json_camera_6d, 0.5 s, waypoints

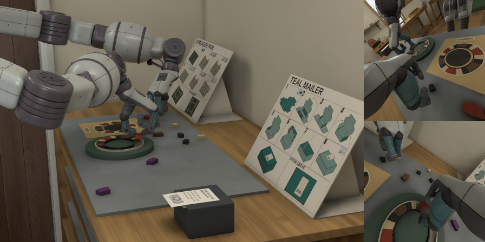R -136 48 1960, -9 97 24, 97 3 24, 7, tips 24 37 133, 27 73 136, 9 55 81. L -82 -14 2187, 3 97 25, 33 -24 91, 14, tips 24 -34 133, 26 -82 135, 9 -54 92. Base. Camera 1506, -2 -96 -27
{"right": {"position": [-0.136, 0.048, 1.960], "rotation": [-0.227, -0.258, 0.939, 0.969, 0.032, 0.243], "gripper": 0.007, "thumb": [0.024, 0.037, 0.133], "index": [0.027, 0.073, 0.136], "middle": [0.009, 0.055, 0.081]}, "left": {"position": [-0.082, -0.014, 2.187], "rotation": [-0.942, -0.058, 0.330, 0.334, -0.239, 0.912], "gripper": 0.014, "thumb": [0.024, -0.034, 0.133], "index": [0.026, -0.082, 0.135], "middle": [0.009, -0.054, 0.092]}, "base": [0.000, 0.000, 0.000]}

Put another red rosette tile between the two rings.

{"right": {"position": [-0.138, 0.048, 1.961], "rotation": [-0.231, -0.264, 0.936, 0.969, 0.028, 0.247], "gripper": 0.000, "thumb": [0.024, 0.041, 0.132], "index": [0.028, 0.070, 0.134], "middle": [0.009, 0.055, 0.081]}, "left": {"position": [-0.080, -0.009, 2.194], "rotation": [-0.916, -0.089, 0.392, 0.401, -0.252, 0.881], "gripper": 0.014, "thumb": [0.024, -0.034, 0.133], "index": [0.026, -0.082, 0.135], "middle": [0.009, -0.054, 0.093]}, "base": [0.000, 0.000, 0.000]}
